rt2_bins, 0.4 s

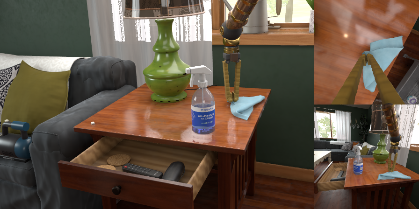R 885 614 667, 1 -2 -100, 48 -88 2, 0. Camera -645 274 1188, 85 41 -33, 41 -91 -7

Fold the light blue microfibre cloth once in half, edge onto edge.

0 129 141 146 146 138 128 208
